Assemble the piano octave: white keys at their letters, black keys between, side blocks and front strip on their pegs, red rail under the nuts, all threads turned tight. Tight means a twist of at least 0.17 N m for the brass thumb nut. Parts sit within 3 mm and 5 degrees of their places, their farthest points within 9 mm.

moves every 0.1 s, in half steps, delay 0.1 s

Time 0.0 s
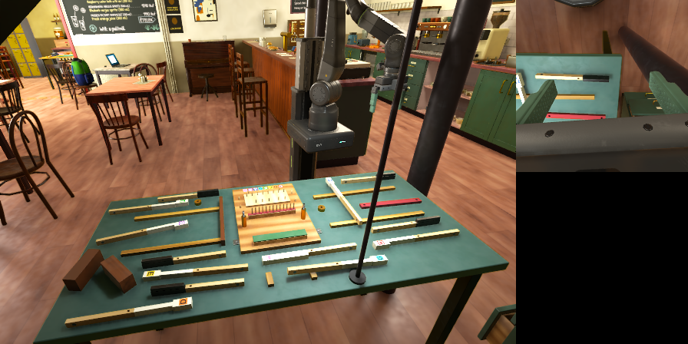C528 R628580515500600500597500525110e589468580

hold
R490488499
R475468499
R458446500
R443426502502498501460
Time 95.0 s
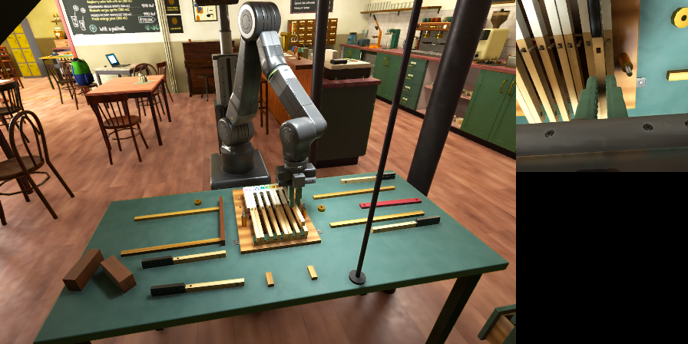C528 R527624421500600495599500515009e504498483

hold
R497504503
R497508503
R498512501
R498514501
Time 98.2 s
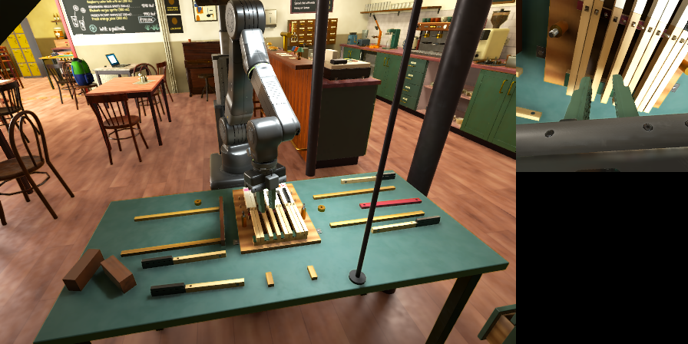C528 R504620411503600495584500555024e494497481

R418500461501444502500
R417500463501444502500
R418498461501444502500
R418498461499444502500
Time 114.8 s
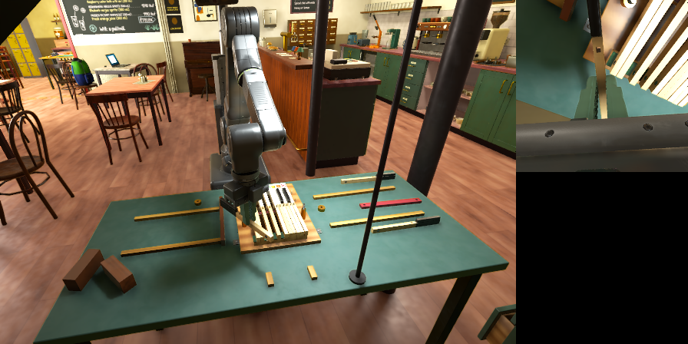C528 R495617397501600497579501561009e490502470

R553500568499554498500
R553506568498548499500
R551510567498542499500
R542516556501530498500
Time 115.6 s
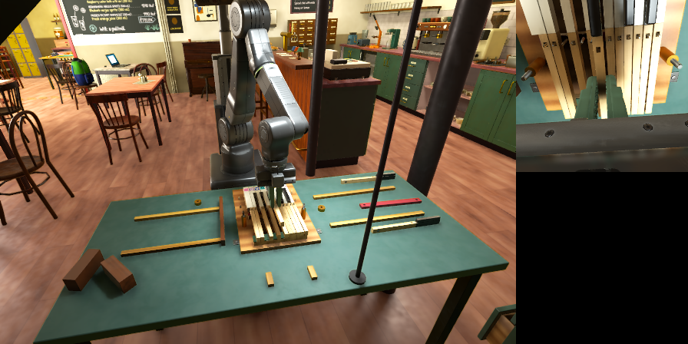C528 R513623419501600495599500515009e497496484

hold
hold
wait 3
R498500499
hold
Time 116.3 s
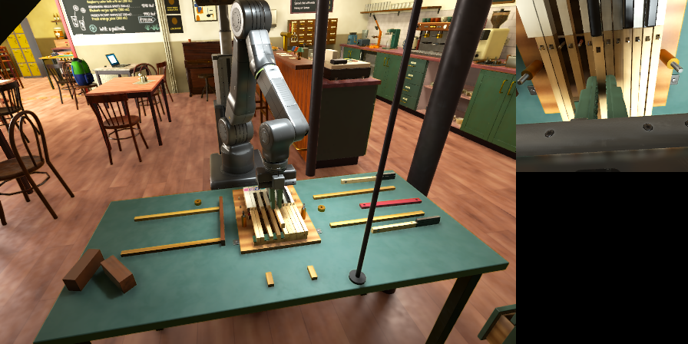C528 R513624419500600495599500516009e498497483

R498498501
R498498501
hold
R499500502
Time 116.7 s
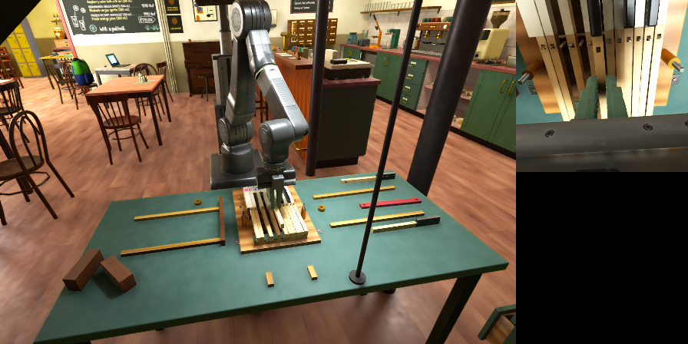C528 R513624419500600495599500516009e498497483

R499504502
R499510502
R499514502
R499514502
R499514502
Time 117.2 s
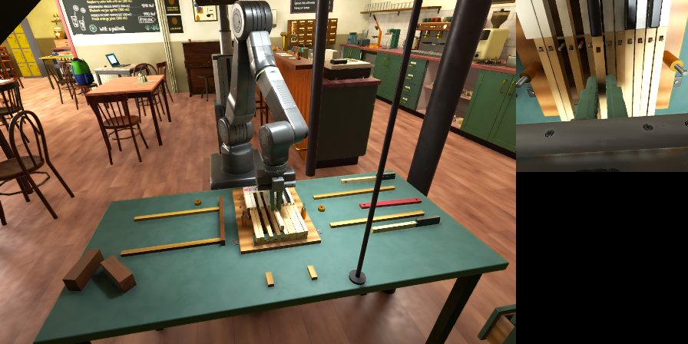C528 R513626419500600495599500515009e499498481

R498516501
R498514501496500499500
R499518502494500498500
R499520502494500500500
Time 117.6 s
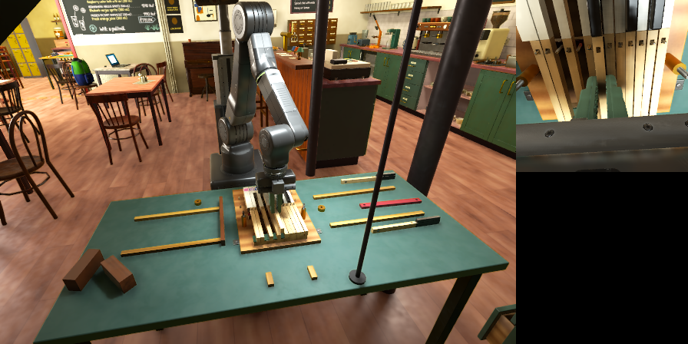C528 R513628419501600495599500515009e499498480

hold
R497516503
hold
R497514503
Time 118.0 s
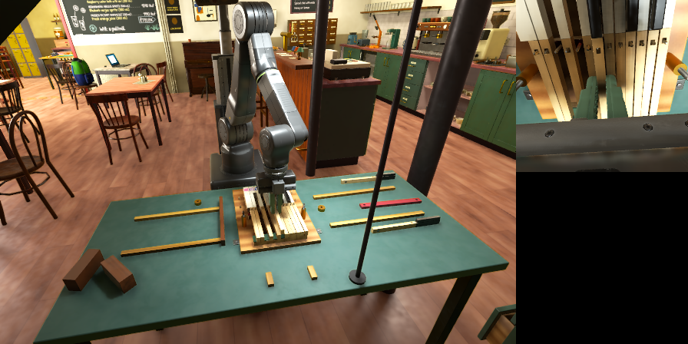C528 R513628419500600493599501515009e500498480

R497502503
R497486503
R497476503
R497474503
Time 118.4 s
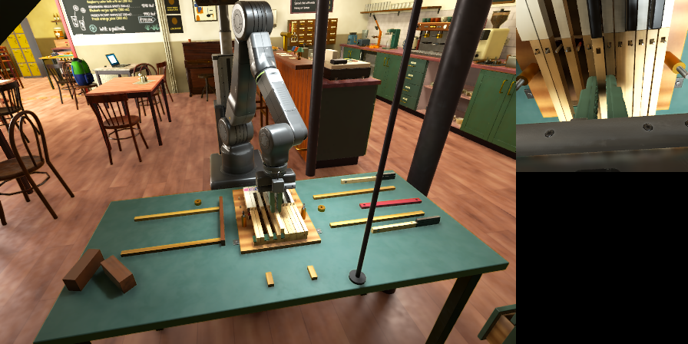C528 R513627419501600492599500515009e499498481

R498484501
R500494500
hold
hold
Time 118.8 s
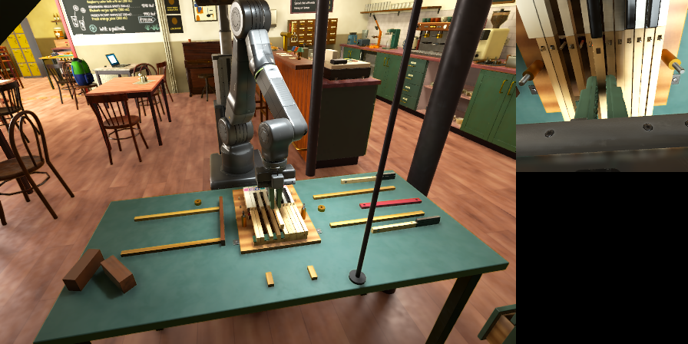C528 R513624420500600493599501515009e497496484

R500500500496500499500
R502500499494500498500
R500504500
R499508502498500499500
R500512500
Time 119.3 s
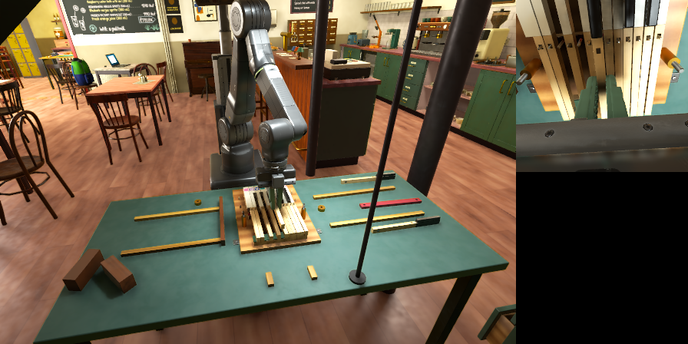C528 R513624419501600490599500516009e498496484

R500514500
R499516502
R499514502
R499512502496500499500
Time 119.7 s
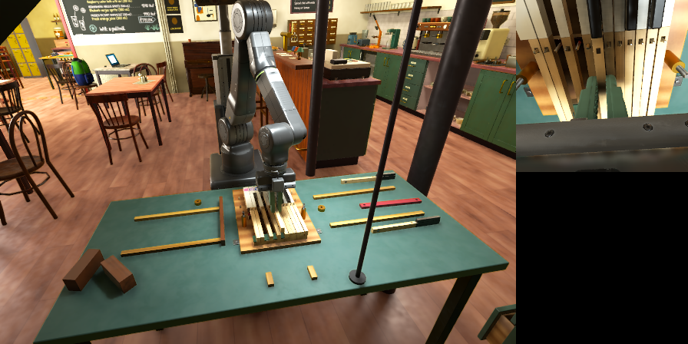C528 R513628419501599490599500515009e499497482

R499512502494500498500
hold
hold
hold
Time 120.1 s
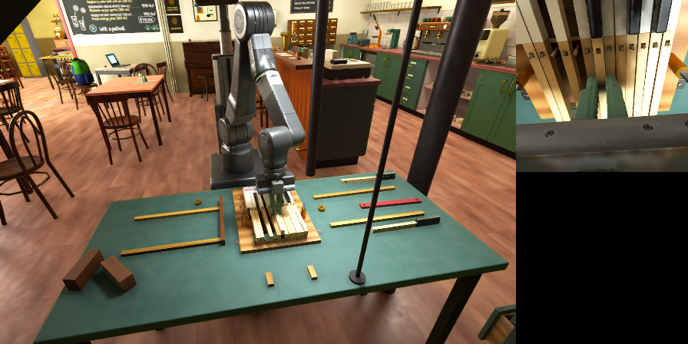C528 R513630419502599487599500516009e500498481

R499500502500500500510
R499500502500500500504
hold
hold
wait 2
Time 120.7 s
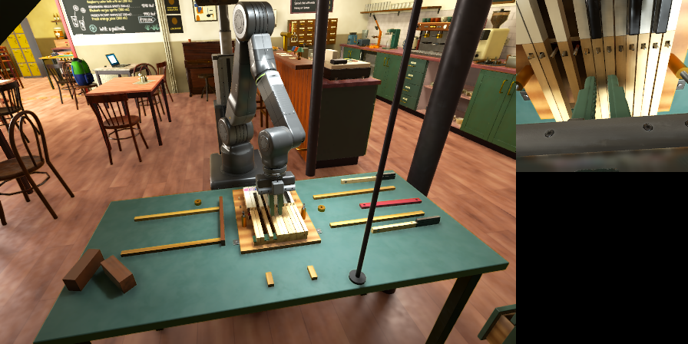C528 R513630419502599487599500516013e500498481

hold
hold
R498482501
R504466501500502500500
R530456498500508500500
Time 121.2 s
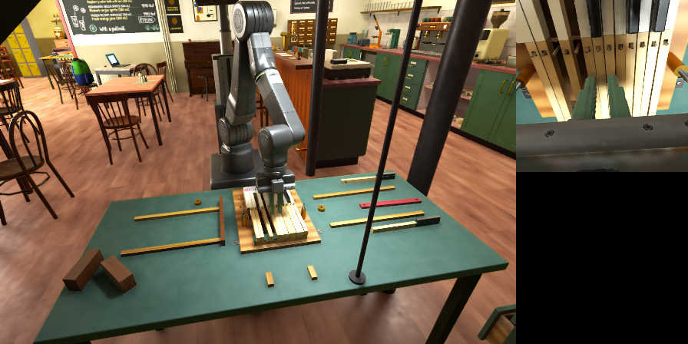C528 R513628419502599487599500515013e499498482

R557456496500516500511
R585470496502528501500
R602484495504540499500
R606494496504546499500
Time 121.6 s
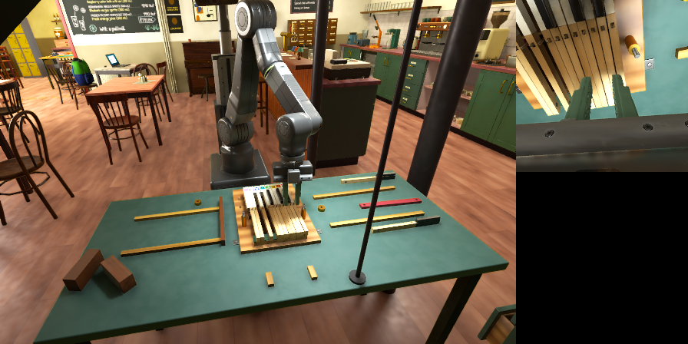C528 R528620418499599488600500499024e501497486

R601498497504550499500
R599500496503552497500
R599500496503552497500
R597498496503552497500
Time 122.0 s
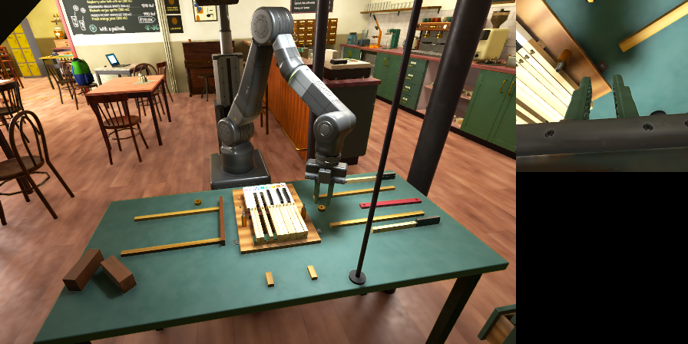C528 R551620417496600492592500461024e514502483

R597498496503552497500
R599500496504552495500
R599500496504552495500
R597498496504552495500
